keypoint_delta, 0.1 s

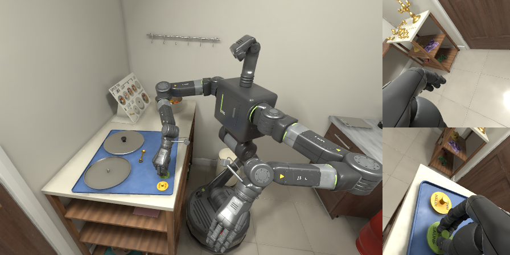R -107 720 659, 0 100 0, -36 0 -93, 4, tips 15 36 124, 24 54 125, 6 56 125, -10 40 60, -21 39 55. L 126 580 307, 0 100 0, 72 0 70, 96, tips 15 12 123, 21 -106 124, 4 -106 125, -13 -107 122, -28 -104 102. Base. Camera 747, 3 55 84, 100 -5 0

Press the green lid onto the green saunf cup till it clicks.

R499494500499500495503500504t501516494i498492497m500492496r500500498l500501499 L500500500 B500500500
